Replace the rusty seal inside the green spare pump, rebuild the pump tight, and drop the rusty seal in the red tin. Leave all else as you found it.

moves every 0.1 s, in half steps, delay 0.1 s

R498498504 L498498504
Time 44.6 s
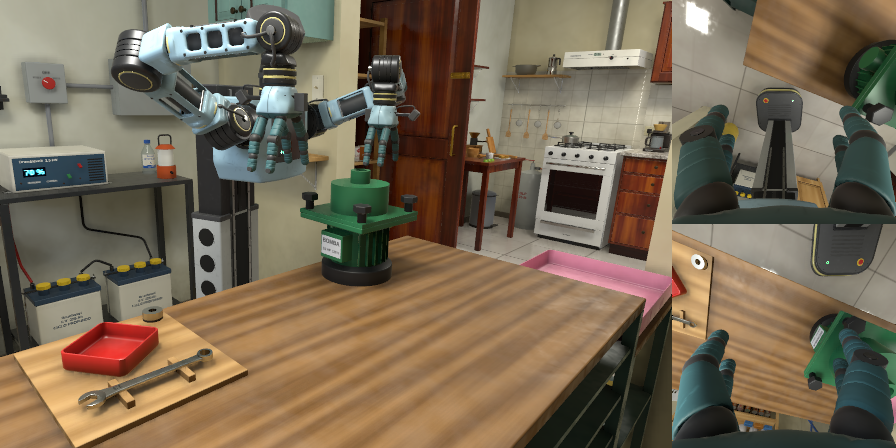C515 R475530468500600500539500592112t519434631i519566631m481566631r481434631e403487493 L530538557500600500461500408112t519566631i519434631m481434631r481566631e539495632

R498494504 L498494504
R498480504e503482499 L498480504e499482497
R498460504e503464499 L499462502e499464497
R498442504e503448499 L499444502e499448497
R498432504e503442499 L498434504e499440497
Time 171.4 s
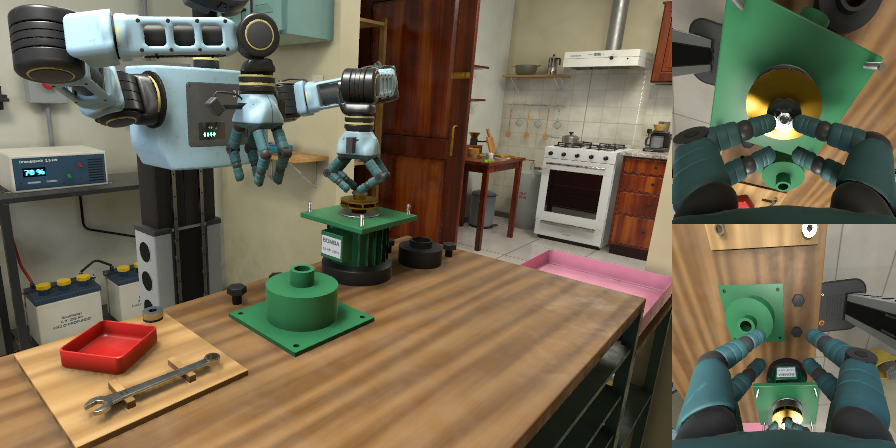C515 R467534450500600500431500572038t519475631i519529632m481528632r481472631e393486434 L511550493500600500586500450013t519515609i519485609m481484609r481516609e526492568

Rt500502499i500497499m500497499r500503499 L488500526500666500500
Rt500507498i500491497m500489497r500511497 L494500526500666500500
Rt500501500i500498500m500498500r500503500 L498500528500666500500
L503500529500666500500
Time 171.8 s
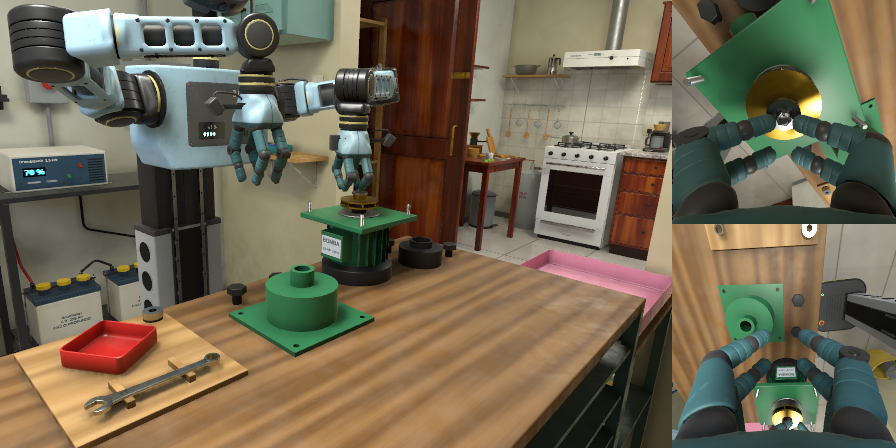C515 R467534451500600500431500572026t519480631i519522631m481522631r481478631e393486434 L509550496500600500515500401013t519515609i519485609m481485609r481515609e527493571

Rt500497501i500502501 L509498526500666500500e507508523
L515498524500666500500e507510523
L520500520500666500500e504506517
L523500515500666500500
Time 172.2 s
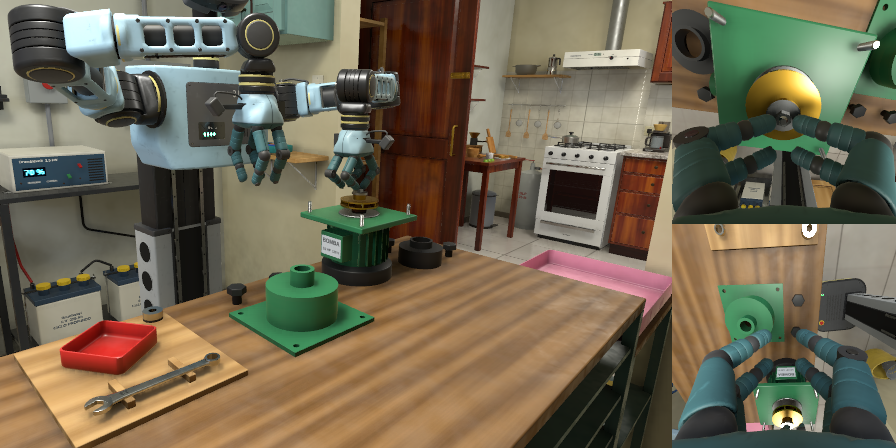C515 R467534451500600500431500572025t519479631i519521631m481521631r481479631e393486434 L510550500500600500432500426013t519515609i519485609m481485609r481515609e529495575

L523500509500666500500
L524498503500666500500
L524498498500666500500
L522500492500662500500
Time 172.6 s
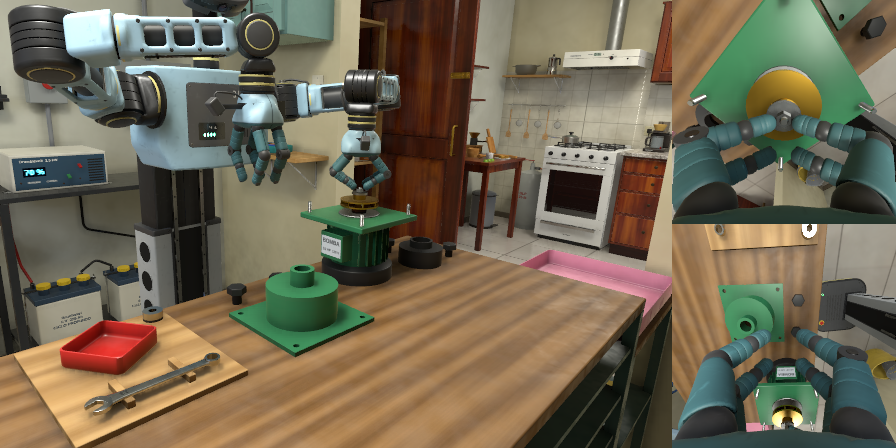C515 R467534451500600500431500572026t519479631i519521631m481521631r481479631e393486434 L514550502500600500400500506013t519515609i519485609m481485609r481515609e529497577

L519502489500652500500
L513502491500612500500
L506502495500566500500
hold
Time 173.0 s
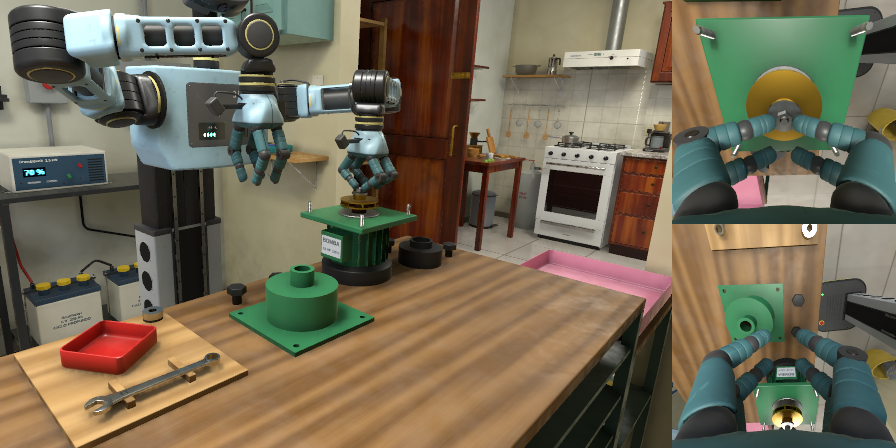C515 R467534451500600500431500572026t519479631i519521631m481521631r481479631e393486434 L517550500499600500436499577013t519515609i519485609m481485609r481515609e529499576

L498500501
hold
hold
hold
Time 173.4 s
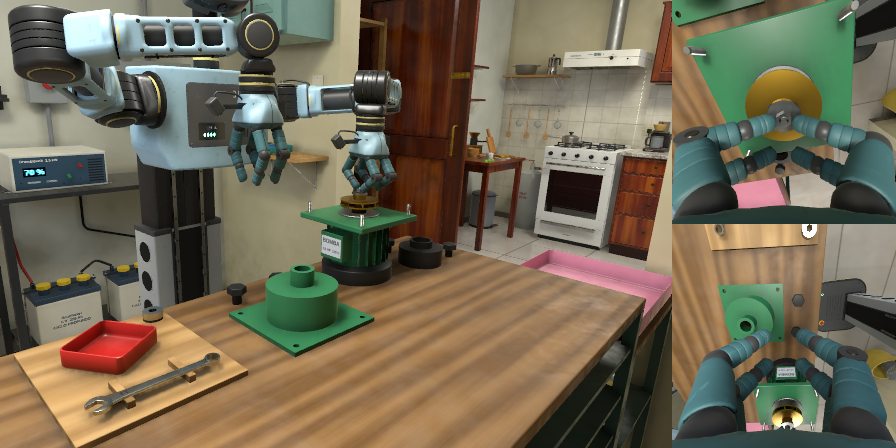C515 R467534451500600500431500572026t519479631i519521631m481521631r481479631e393486434 L518550500500600500446499584013t519515609i519485609m481485609r481515609e529499575

hold
hold
R497498503
R495498504 L497498500
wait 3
R500500503
hold
